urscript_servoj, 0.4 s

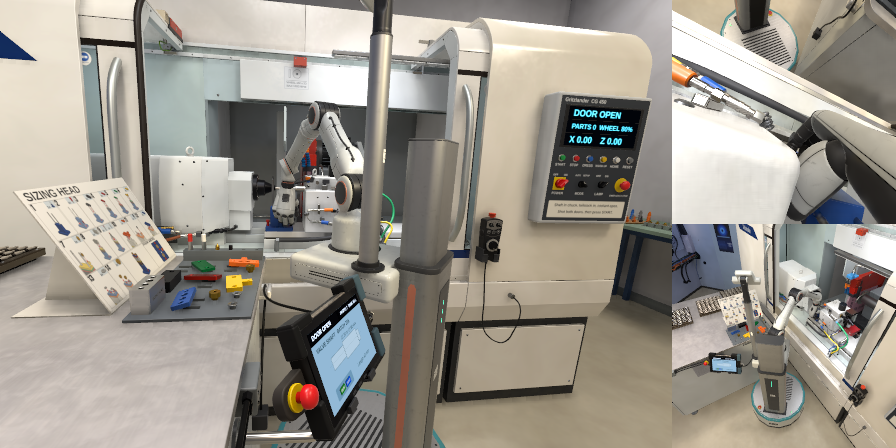R joints 31 39 84 -15 61 -162, 613 -383 942, 31 -57 -76, -27 71 -65, 29, tips 29 9 178, 28 57 160, 9 62 105, -14 57 94, -30 55 85. Torso joints 582. Base. Camera -393 911 1273, 49 -85 -20, -86 -51 4
servoj([0.5486, 0.6844, 1.4672, -0.2568, 1.0573, -2.8359])
rq_move(200)
set_thumb([0.029, 0.009, 0.178])
set_index([0.028, 0.057, 0.160])
set_middle([0.009, 0.062, 0.105])
set_ring([-0.014, 0.057, 0.094])
set_little([-0.030, 0.055, 0.085])
set_torso([0.582])
set_base([0.000, 0.000, 0.0000])

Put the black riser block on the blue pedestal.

servoj([0.5465, 0.6934, 1.4504, -0.2597, 1.0656, -2.8364])
set_thumb([0.029, 0.009, 0.177])
set_index([0.028, 0.056, 0.160])
set_middle([0.009, 0.061, 0.105])
set_little([-0.030, 0.055, 0.084])
set_base([0.000, 0.000, -0.0002])
